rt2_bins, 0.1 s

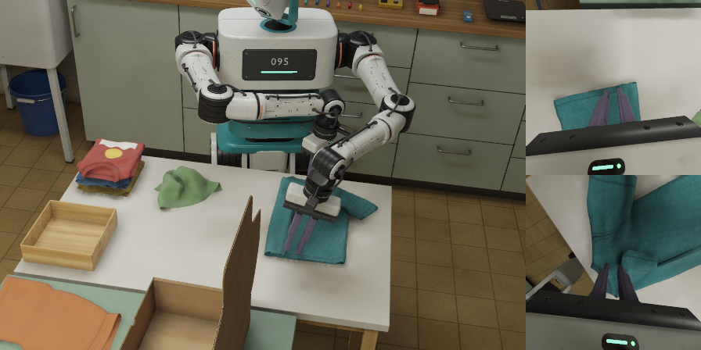R 313 97 31, -2 -9 -100, 68 -73 5, 19. L 578 9 33, 2 -25 -97, -22 -94 24, 19. Base. Camera 1839 -202 1184, -80 8 -59, 7 100 3

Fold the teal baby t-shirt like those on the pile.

0 127 129 135 128 128 128 202 128 131 135 132 127 128 204 128 128 128
